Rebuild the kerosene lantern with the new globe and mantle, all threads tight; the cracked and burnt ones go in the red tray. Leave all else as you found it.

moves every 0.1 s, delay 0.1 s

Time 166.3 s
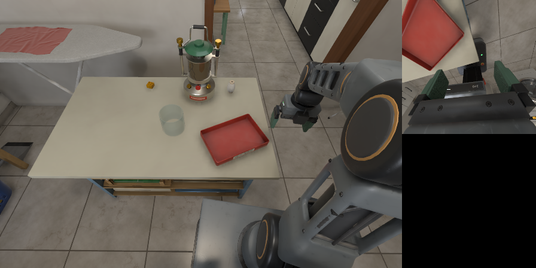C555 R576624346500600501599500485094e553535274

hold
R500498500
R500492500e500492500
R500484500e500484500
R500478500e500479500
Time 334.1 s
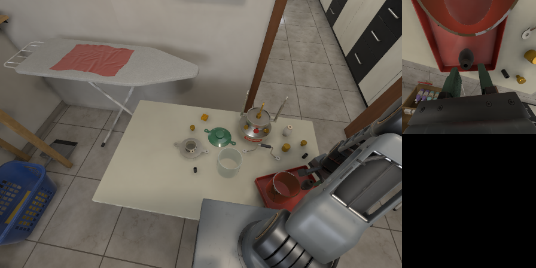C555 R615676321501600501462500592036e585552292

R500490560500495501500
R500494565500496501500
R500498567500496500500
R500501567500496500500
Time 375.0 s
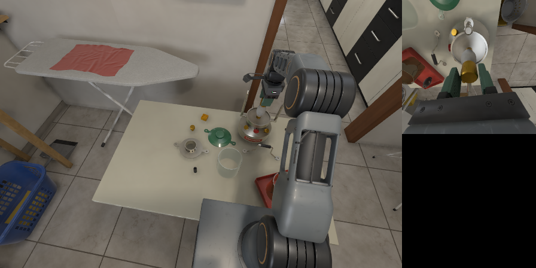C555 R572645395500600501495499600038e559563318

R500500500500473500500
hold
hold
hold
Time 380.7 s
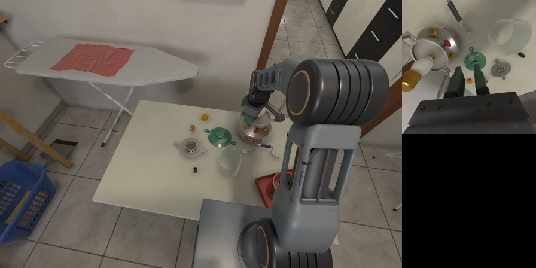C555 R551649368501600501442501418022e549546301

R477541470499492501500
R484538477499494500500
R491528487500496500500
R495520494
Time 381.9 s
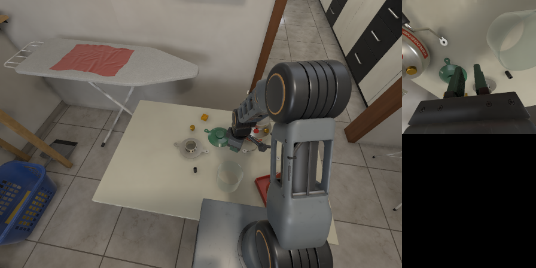C555 R539672353500600501453501412022e543551307

R496491482500493500500
R494493472500491500500
R494498467500491500500
R495503472499492500500
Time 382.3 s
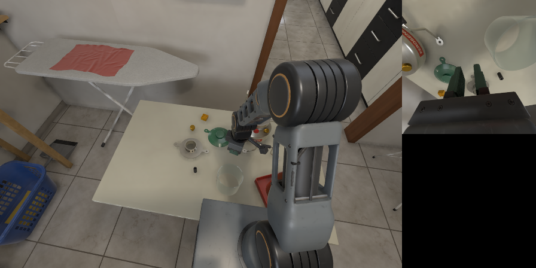C555 R538670347500600501460501408022e543548303

R497505483499494500500
R498506492
R499505496500499500500
hold
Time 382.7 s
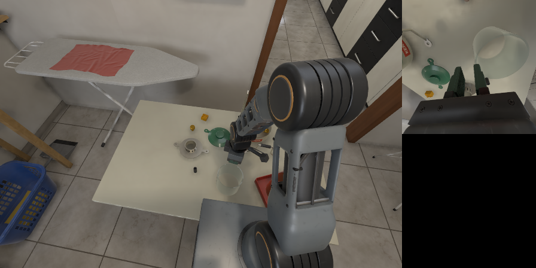C555 R536672338500600500469500405022e541546300

hold
hold
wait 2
R499504494
R499510488
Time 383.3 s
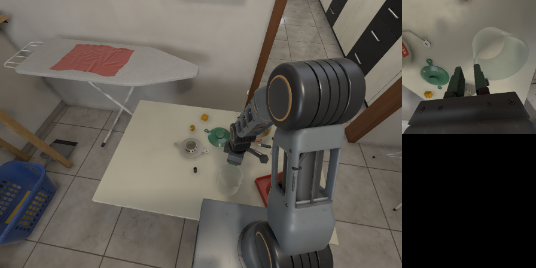C555 R536672338500600501469501405022e541546301

R499516489
R500518495
R500517499
R500514500
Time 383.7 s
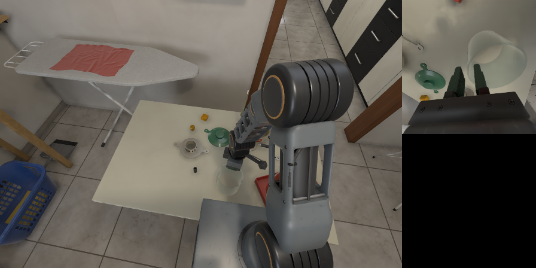C555 R536678334500600501469501405022e540549304

R500510500
R500506500
hold
hold
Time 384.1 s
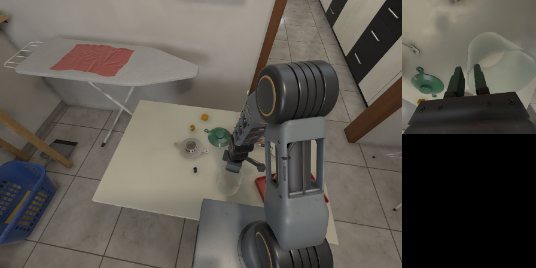C555 R536683334500600501469501405022e540552308

R500500500500499500494
hold
hold
hold
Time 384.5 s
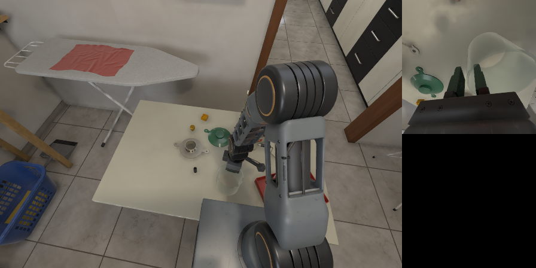C555 R536683334500600501469501405022e540553308

hold
R500500499500500500495
hold
R500500500500500500497
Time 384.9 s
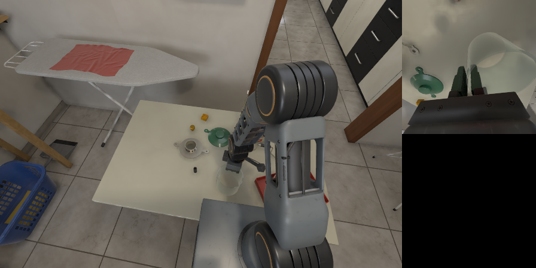C555 R536683334500600501469501405011e540553308

hold
R500500500500500500497
hold
hold
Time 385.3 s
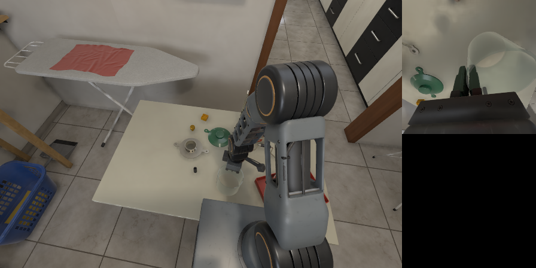C555 R535683334500600501469501405006e540553308

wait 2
R500493500
R500485500
R501475502
R503466505
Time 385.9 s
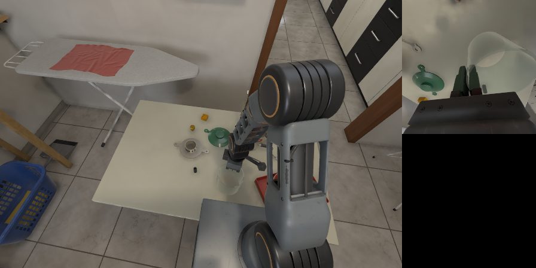C555 R536679334500600501469501405006e540550306

R507459513
R511456522500499500500
R516454531
R519453537499499500500
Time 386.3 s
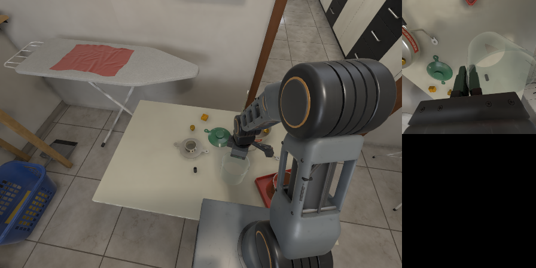C555 R539662341500600501470501404006e543542295

R521454541499499500500
R523456543500499500500
R524459544500499500500
R524461546500499500500
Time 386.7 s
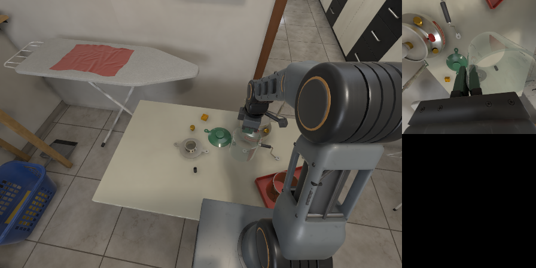C555 R548642358500600500472500404006e547540291

R524464548500499500500
R525466549500498500500
R527470550
R527474550501499500500
